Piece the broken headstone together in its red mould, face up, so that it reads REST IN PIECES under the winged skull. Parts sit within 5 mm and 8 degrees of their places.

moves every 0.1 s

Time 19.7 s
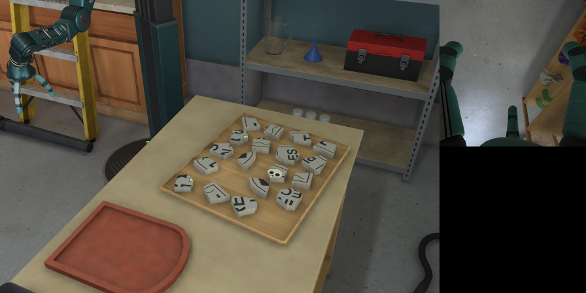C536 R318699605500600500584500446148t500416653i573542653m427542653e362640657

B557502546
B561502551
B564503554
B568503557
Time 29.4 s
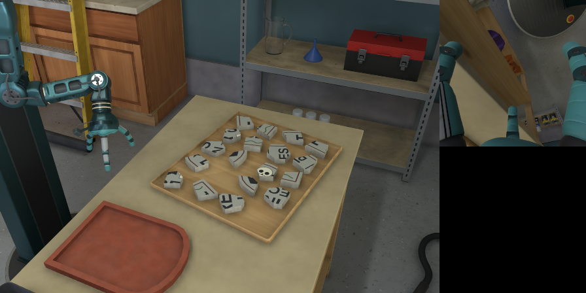C536 R405715546500600500488500599148t500418652i571541653m429541652e338659551

R520462500500513496500t500512500i490494500m511494500
R538468500500523492500t500509500i491495500m510494500
R554475498500526487500t500506500i491495500m510494500
R563481495501524483500t500504500i491495500m510494500
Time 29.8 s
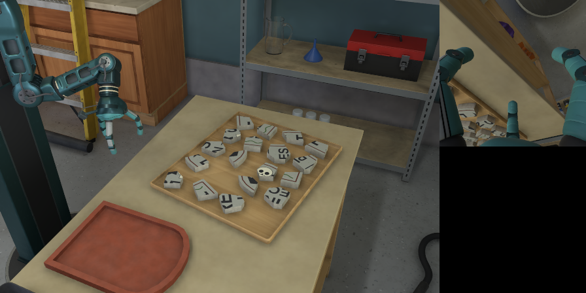C536 R419701545511599499514500599119t500431653i559534653m442533652e352661554

R567485493503525480500t500505500i491495500m509495500
R567486494506527479500t500507500i497498500m504497500
R566488496512532478500t500508500i497498500m503498500
R564490500517536477500t500499500i497498500m504498500
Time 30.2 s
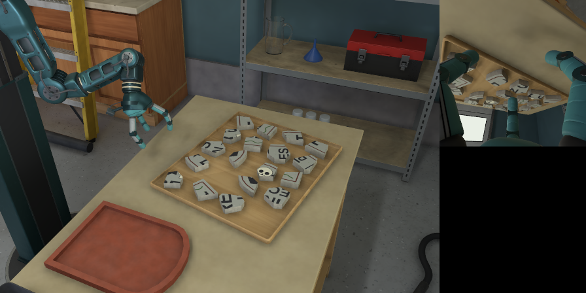C536 R448695543539592497550481585102t500439653i552530653m450529652e372658555

R556492504522539479500t500508501i483490499m517490499
R547494508526540482500t500501500i498499500m500500501
R536496510529540487500t500502500i501500500m497502500
R526497512530541491500t500501499i506504500m492505500
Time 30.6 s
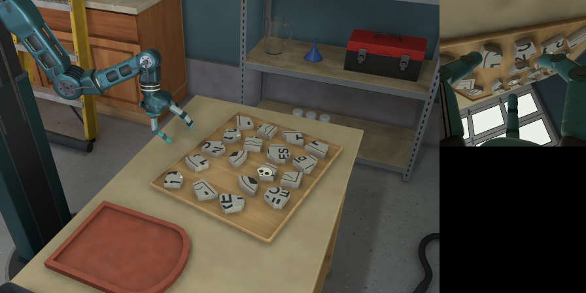C536 R470693546560580498576444533092t500442653i546526653m455526653e384654553

R517499512530541497500
R510501513530542502500
R502503511530542508500
R495505510528541513500
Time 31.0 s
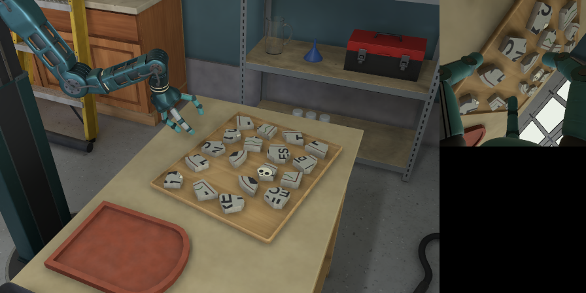C536 R474693551557582496574446460095t500444652i548528653m452528653e390651551

R487507507525541518500
R479509505522540523500
R471510502517539527500
R467511501513539529500
